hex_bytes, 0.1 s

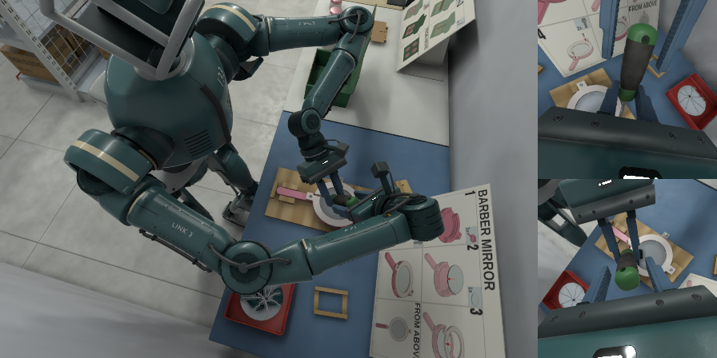R 192 626 256, -32 82 47, 84 1 54, 58. L 173 670 285, 42 64 -65, -84 0 -54, 26. Base. Camera 856, 1 89 45, 100 -1 0

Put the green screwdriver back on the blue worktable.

7FB7F77228008008007997E77DF7F08217DC7CBFFD800800800
